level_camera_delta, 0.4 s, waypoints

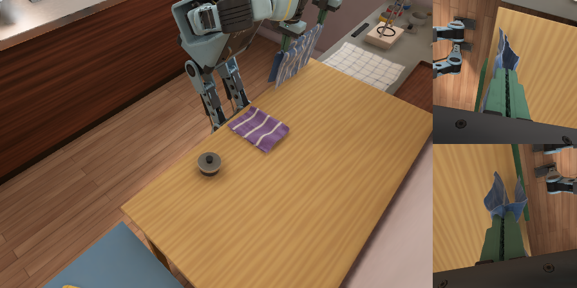R 283 656 1031, -1 100 0, -74 -1 68, 2. L 478 656 1244, 0 100 2, 74 1 -68, 2. Base. Camera 1745, 1 78 63, 100 -1 0

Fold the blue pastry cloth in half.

R546563458500500500499 L547563458500500500499 B500500500
